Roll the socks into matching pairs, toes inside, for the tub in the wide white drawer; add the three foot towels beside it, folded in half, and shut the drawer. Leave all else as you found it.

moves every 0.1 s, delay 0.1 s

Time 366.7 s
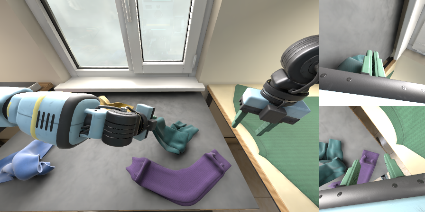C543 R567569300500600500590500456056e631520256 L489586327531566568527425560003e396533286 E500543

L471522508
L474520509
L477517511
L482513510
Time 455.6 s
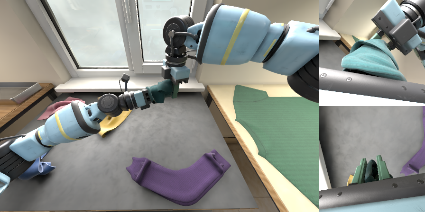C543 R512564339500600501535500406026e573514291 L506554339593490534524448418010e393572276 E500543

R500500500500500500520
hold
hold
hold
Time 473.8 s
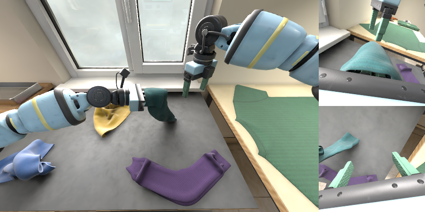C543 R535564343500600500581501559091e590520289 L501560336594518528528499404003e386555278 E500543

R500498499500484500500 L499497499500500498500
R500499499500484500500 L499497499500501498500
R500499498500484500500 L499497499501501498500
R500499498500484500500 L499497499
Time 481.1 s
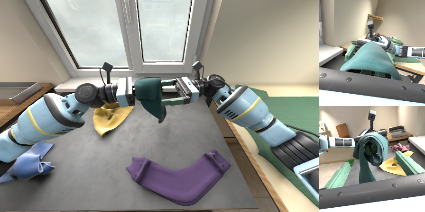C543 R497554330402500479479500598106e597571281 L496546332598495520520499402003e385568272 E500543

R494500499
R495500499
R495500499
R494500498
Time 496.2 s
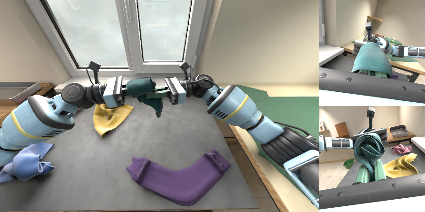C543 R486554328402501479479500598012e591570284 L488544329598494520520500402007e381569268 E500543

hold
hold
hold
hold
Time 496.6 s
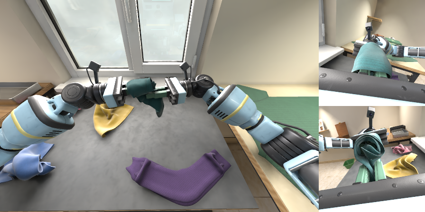C543 R486554328402501479479500598012e591570284 L488544329598494520520500402007e381569267 E500543

hold
hold
hold
L495501501500499501493
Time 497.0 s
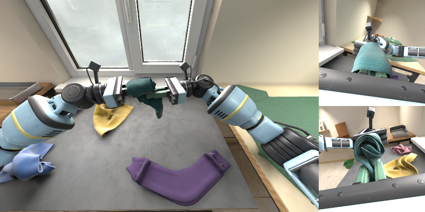C543 R486554328402501479479500598012e591570284 L488544329598494520520500402007e381569267 E500543

L498501501
R508499504499501501490 L500501501
L501501501
R505499503500501500495 L501501501
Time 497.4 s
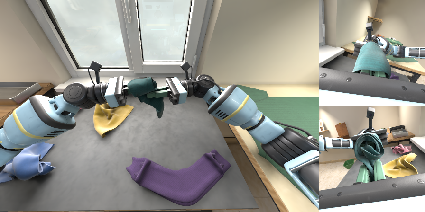C543 R487554329402500479479500598010e591570284 L489544330598493521521500402003e381569268 E500543

R503499503500501500510 L502501500
R503499502
R501499500499500501510 L500500500
hold
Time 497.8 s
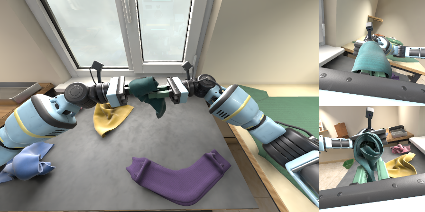C543 R488554329402501480480500598027e592570284 L490544330598494521521500402003e382569269 E500543

R500500500500500500514
hold
hold
hold
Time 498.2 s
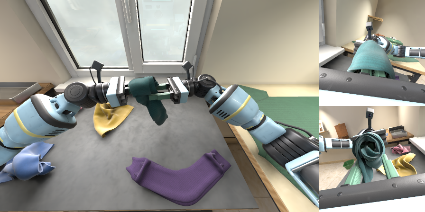C543 R488554329402500480480500598044e592570284 L490544330598495521521500402003e382568269 E500543

R500500500500500500515
hold
hold
hold
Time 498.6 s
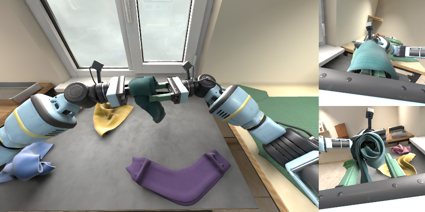C543 R488554329402500480480500598059e592570284 L490544330598494521521500402003e382568269 E500543

R500500500500500500520
hold
hold
hold
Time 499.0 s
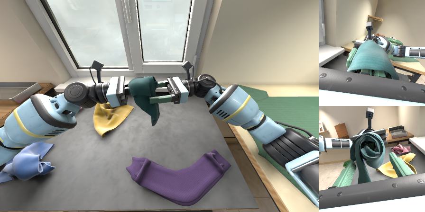C543 R488554329402500480480500598079e592570284 L490544330598494521521500402003e382568269 E500543

R500500500500500500506
hold
hold
hold
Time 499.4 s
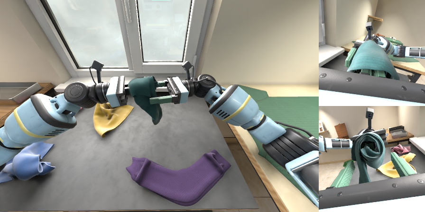C543 R488554329402500480480500598085e592570284 L490544330598494521521500402003e382568269 E500543

hold
hold
hold
hold
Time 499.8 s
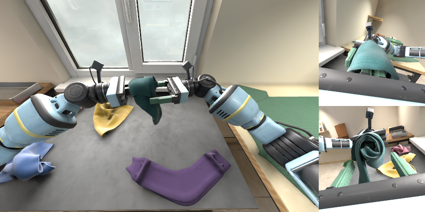C543 R488554329402500480480500598085e592570284 L490544330598494521521500402003e382568269 E500543

hold
hold
hold
hold
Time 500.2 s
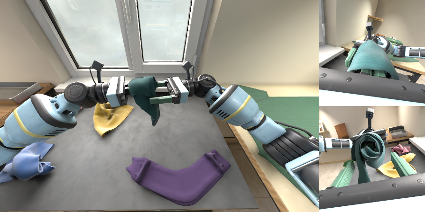C543 R488554329402500480480500598085e592570284 L490544330598494521521500402003e382568269 E500543

R503499500
R506497501500500500504
R508493501
R509490502500500500497
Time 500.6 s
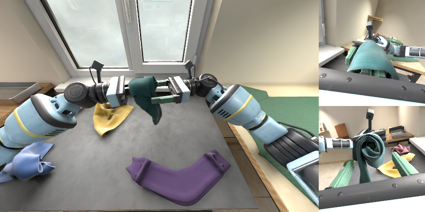C543 R490552330402500480480500598089e593569284 L490544330598494521521500402003e382568269 E500543

R506488502
R502487502
R500489502
R499492502
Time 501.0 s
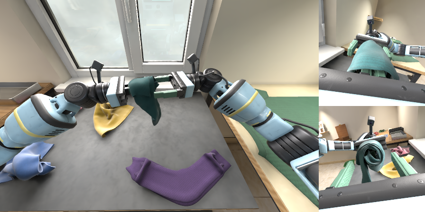C543 R492547330402500480480500598086e594567284 L490544330598494521521500402003e382569269 E500543

hold
hold
R500500500
hold
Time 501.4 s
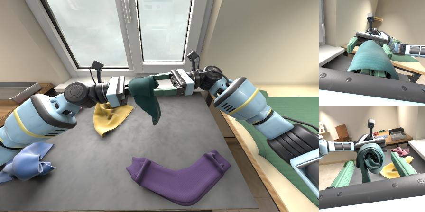C543 R492546331402500480480500598086e593566285 L490544330598494521521500402003e382568269 E500543

R500500500500500500483
hold
hold
hold
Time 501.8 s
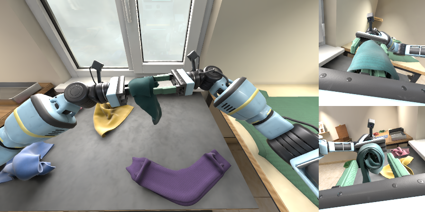C543 R492546331402500480480500598069e593566285 L490544330598494521521500402003e382568269 E500543

R500500500500500500485
hold
R500500500500500500484
hold
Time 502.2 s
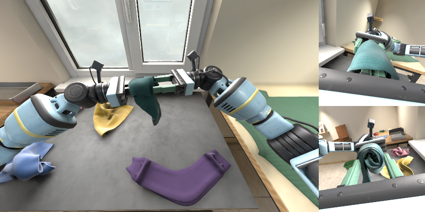C543 R492546331402500480480500598048e593566285 L490544330598494521521500402003e382568269 E500543

R500500500500500500489
hold
R500500500500500500490
hold
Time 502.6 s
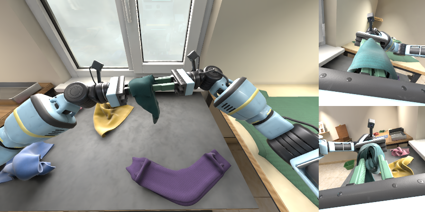C543 R492546331402500480480500598021e594566285 L490544330598495520520500402003e382568269 E500543

hold
R499500499500500500479
hold
hold
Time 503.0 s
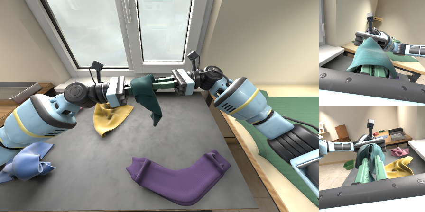C543 R492546331402500480480500598015e594566285 L490544330598494521521500402003e381568269 E500543

hold
hold
hold
hold
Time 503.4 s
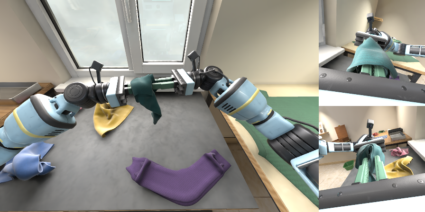C543 R492546331402500481481500598015e594566285 L490544330598494521521500402003e381568269 E500543

hold
hold
hold
hold
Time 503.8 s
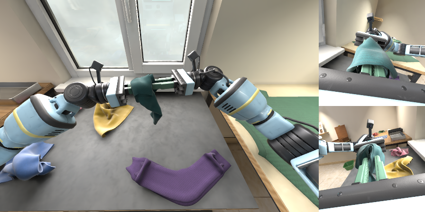C543 R492546331402500481481500598015e594566285 L490544330598494521521500402003e381568269 E500543

hold
hold
hold
hold
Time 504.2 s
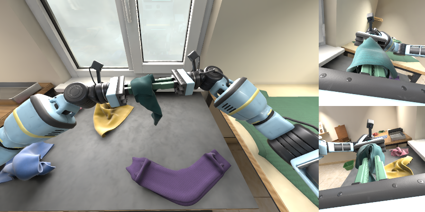C543 R492546331402500481481500598015e594566285 L490544330598494521521500402003e381568269 E500543

hold
hold
hold
hold
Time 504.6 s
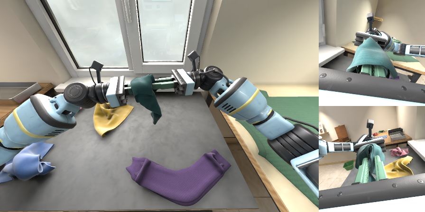C543 R492546331402500481481500598015e594566285 L490544330598494521521500402003e381568269 E500543

hold
hold
hold
hold
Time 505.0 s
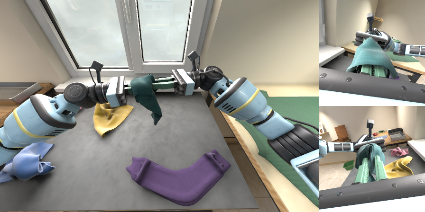C543 R492546331402500481481500598015e594566285 L490544330598494521521500402003e381568269 E500543

hold
hold
hold
hold
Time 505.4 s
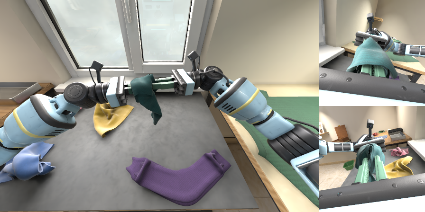C543 R492546331402500481481500598015e594566285 L490544330598494521521500402003e381568269 E500543

hold
hold
hold
hold
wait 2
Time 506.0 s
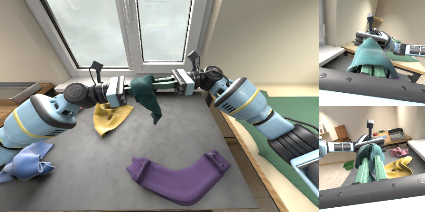C543 R492546331402500481481500598015e594566285 L490544330598494521521500402003e381568269 E500543

hold
hold
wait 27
L501500500500500500510
L500500500500500500508
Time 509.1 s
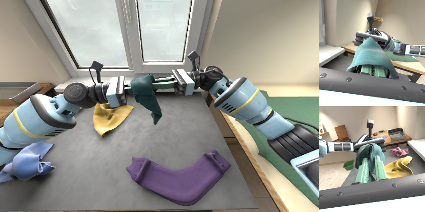C543 R492546331402500481481500598015e594566285 L490544330598494521521500402003e381568269 E500543

hold
hold
hold
L499500504
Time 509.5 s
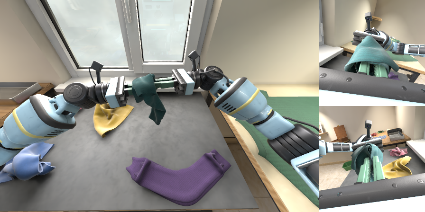C543 R492546332402500482482500598008e594566285 L490545329598495519519500402010e381569268 E500543

hold
L498500503
hold
hold
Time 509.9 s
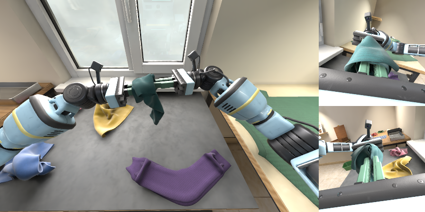C543 R492546332402500482482500598008e594566285 L490545329598495519519500402010e381569268 E500543

hold
hold
hold
hold
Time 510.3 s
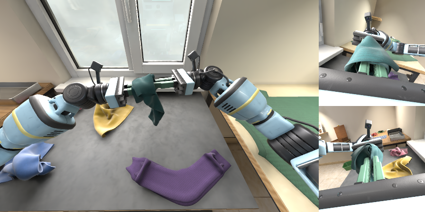C543 R492546332402500481481500598008e594566285 L490545329598495519519500402010e381569268 E500543

hold
L498500504
L496500504
L495500503
